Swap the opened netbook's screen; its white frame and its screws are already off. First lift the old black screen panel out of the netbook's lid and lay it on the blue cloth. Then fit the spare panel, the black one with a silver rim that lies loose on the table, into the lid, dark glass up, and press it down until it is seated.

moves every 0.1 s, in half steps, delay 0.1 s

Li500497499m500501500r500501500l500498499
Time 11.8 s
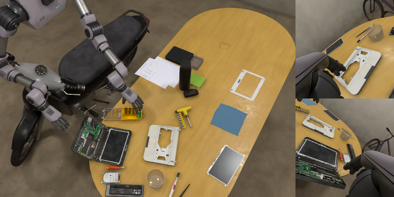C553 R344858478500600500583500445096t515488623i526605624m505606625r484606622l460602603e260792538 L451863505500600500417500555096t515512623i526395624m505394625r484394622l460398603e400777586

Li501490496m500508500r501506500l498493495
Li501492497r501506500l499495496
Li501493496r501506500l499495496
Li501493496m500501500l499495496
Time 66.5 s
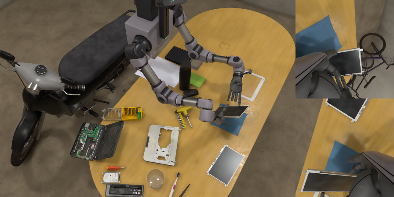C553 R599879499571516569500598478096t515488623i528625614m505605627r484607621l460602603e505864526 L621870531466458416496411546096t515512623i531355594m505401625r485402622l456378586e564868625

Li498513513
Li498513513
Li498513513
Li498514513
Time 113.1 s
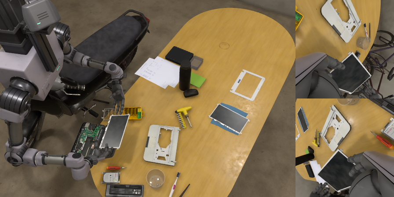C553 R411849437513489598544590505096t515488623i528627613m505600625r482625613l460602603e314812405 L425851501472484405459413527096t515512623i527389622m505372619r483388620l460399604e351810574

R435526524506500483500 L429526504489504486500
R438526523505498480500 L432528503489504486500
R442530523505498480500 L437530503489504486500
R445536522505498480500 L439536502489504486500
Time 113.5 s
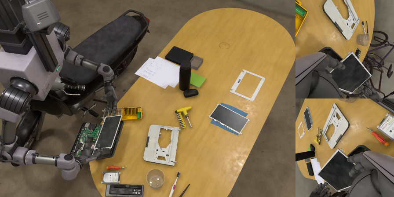C553 R398856440511489599555584503096t515488623i528627613m505600625r482625613l460602603e303808406 L411858504469485406449419530096t515512623i527389622m505371619r483388620l460399604e342806576

R452542521506500483500 L448544502488502488500
R460548518505500485500 L456550499490504489500
R470550517504498487500 L464550496491504491500
R474550516504498487500 L469550496491504491500
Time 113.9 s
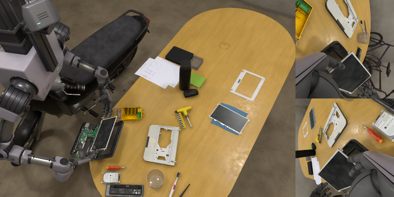C553 R388868442511491599563577500096t515488623i528627613m505600625r482625613l460602603e300807410 L401870506468486406441426531096t515512623i527389622m505371619r483388620l460399604e339807573

R480542515506498487500 L473544496491504491500
R482536514507498490500 L477536493492504494500
R487528514506496492500 L481528493493504497500
R491520514505496494500 L484520492493506497500
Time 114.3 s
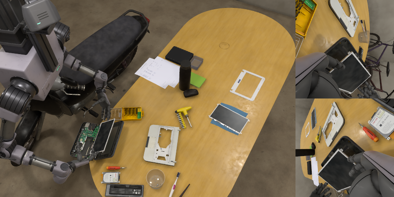C553 R384876442510491599567574500096t515488623i528627613m505600625r482625613l460602603e302808411 L398877507468486406437429532096t515512623i527389622m505371619r483388620l460399604e340809570

R497510512507498495500 L491510491
R501500512
hold
hold
R513498511509496500500 L504498491494504504500
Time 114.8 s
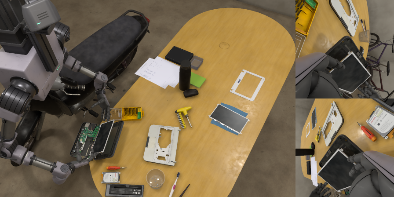C553 R383878443510491599568573499096t515488623i528627613m505600625r482626613l460602603e303809412 L397879507467487407436430533096t515512623i527389622m505371619r483388620l460399604e341810569

R522502510 L516500490495504506500
R531504510509498500500 L525504490
R531506510510498503500 L526508488495506506500
R530510508510498503500 L523512489
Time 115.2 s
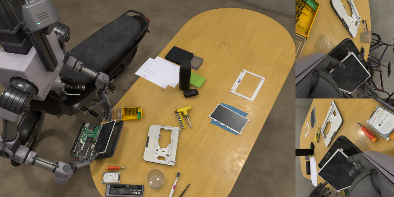C553 R388879443510490599566575500096t515488623i528628613m505600625r482626613l460602603e307811413 L402881507467486406438428532096t515512623i527389622m505371619r483388620l460399604e345811568

R527512509508498502500 L521512488496504505500
R523512507 L517512488
R521512508 L512512488494504504500
R514510507 L509510486
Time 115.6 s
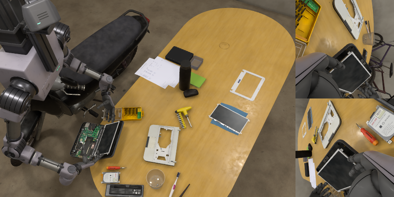C553 R392883442511490599565576501096t515488623i528628612m505600625r482625613l460602603e313814414 L406884507467486406440427532096t515512623i527389622m505372619r483388620l460399604e350814565

R514508509507498499500 L506508487
R512504508509498500500 L506506487494504504500
R512500508510498503500 L506502487495504506500
R514500507509498504500 L509502486495504511500
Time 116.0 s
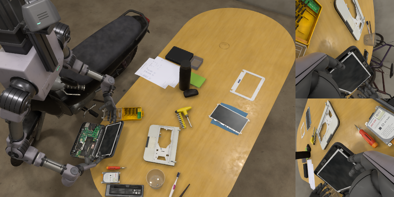C553 R394885441511489599563578501096t515488623i528628612m505600625r482625613l460602603e316815414 L408886506468486406441426532096t515512623i527389622m505372619r483388620l460399604e353815564

R516500508509498509500 L511500487497504512500
R521500508510498511500 L513502486498504514500
R523502507510498511500 L516502485497504516500
R524504505512498512500 L519504485496504518500
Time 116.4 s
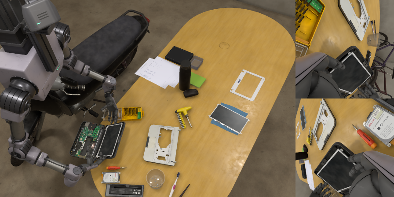C553 R397886441512489599557582502096t515488623i528628612m505600625r482625613l460602603e320816414 L411887506469485406447421530096t515512623i527389622m505372620r483388620l460399604e356816562

R524504505512498512500 L519504485498504519500
R524504505511498514500 L516506485498502519500
R523506507511498514500 L516506485496502518500
R523506507511500514500 L516506485496502518500
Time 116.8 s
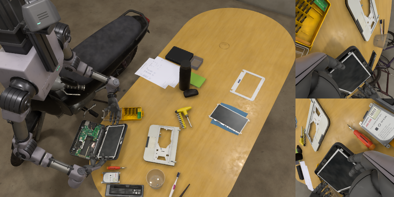C553 R402888440513488598547588505096t515488623i528628612m505600625r482625613l460602603e326818414 L415889505471484406457414528096t515512623i527389622m505372620r483388620l460399604e361817560

R523506507511500514500 L517506484498504517500
R522508506511500514500 L514508485498504519500
R524508505511500514500 L516508485496502518500
R523508507511500514500 L516508485496502518500
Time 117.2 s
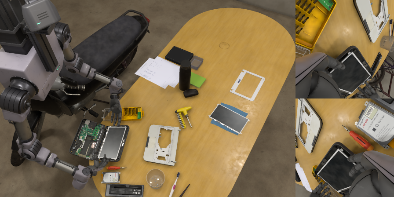C553 R406890439515487598536593507096t515488623i528628612m505600625r482625613l460602603e333819414 L419891504473483405468409526096t515512623i527389622m505372620r483388620l460399604e367818557

R521508508512500512500 L513508486496502518500
R519508507510500511500 L511508486497502516500
R516508508510500511500 L510508485498502514500
R514506509509500509500 L507506486497502512500
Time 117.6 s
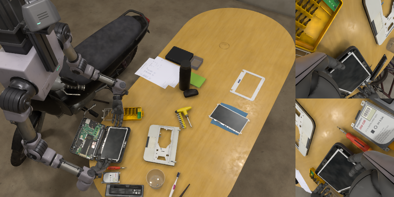C553 R409893438516486598526596509096t515488623i528628612m505600625r482625613l460602603e340819413 L423894503475482405477406524096t515512623i527389622m505373620r483388620l460399604e373819554

R514502509508502506500 L506504487495500511500
R511502510509502504500 L503502488493500510500
R509500509510500503500 L502500487494502508500
R506498510
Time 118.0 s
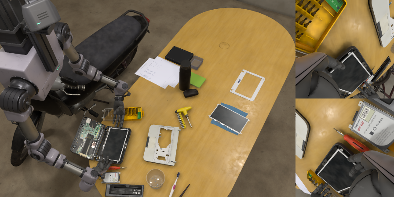C553 R411895438518486597520597511096t515488623i528628612m505600625r482625613l460602603e344819413 L424895503476481405483404523096t515512623i527389622m505373620r483388620l460399604e376819553

R504496511507502499500
hold
L496496489
hold
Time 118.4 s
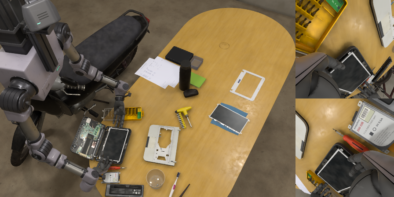C553 R411895437518486597519598511096t515488623i528628612m505600625r482625613l460602603e343819413 L425896503476482405484404523096t515512623i527389622m505373620r483388620l460399604e376819553

hold
R502494514503502499500 L495496487496500500500
R501494516500502500500 L494496484500500500500
R499494520496502500500 L493496483504500500500
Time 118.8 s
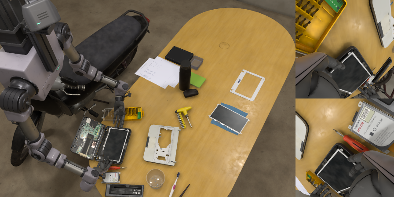C553 R411895438518490598518598507096t515488623i528628612m505600625r482625613l460602603e341820414 L424896502476485404483403519096t515512623i527389622m505373620r483388620l460399604e375819553

R503492521493504501500 L493496481506500501500
R504494524490504502500 L493494477509500500500
R508496526488504503500 L494494475513498500500
R509498527485504504500 L493496472516498499500
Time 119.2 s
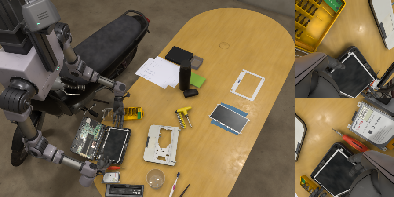C553 R412895441519504598515599493096t515488623i528628612m505600625r482625614l460602603e336820420 L424896499477498403481402506096t515512623i527389622m505373620r483388620l460399604e367819551

R508498528484504506500 L495496473516498499500
R509498527485504504500 L495498473516498499500
R510500525485504504500 L497500474516498499500
R511504523488502506500 L498502477513500502500
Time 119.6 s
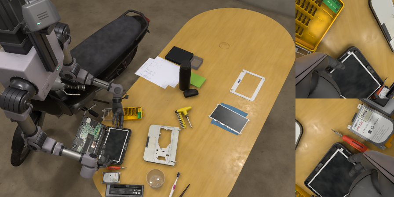C553 R413896445520520596510597478096t515488623i528628612m505600625r482625613l460602603e333820429 L423897496478514403479403490096t515512623i527389622m505372620r483388620l460399604e359820545

R511504519490502506500 L499502479510500503500
R510504516496502505500 L502504481507500503500
R507506512500502504500 L501504485505500504500m500509504
R509506509503502504500 L502504487499500506500
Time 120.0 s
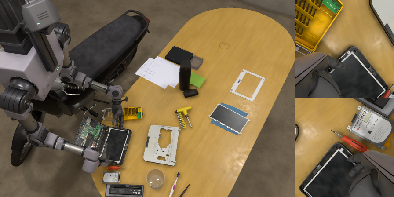C553 R414898446520526595506596472096t515488623i528628612m505600625r482623614l460602603e335820434 L424898494478521405480403483096t515512623i527389622m505372620r483388620l460399604e358820540

R510504507505502504500 L503504490497500507500m500509504
R504504500r500498501 L505506498
R503504499501500503500 L504504500500500504500
R500504500501500503500
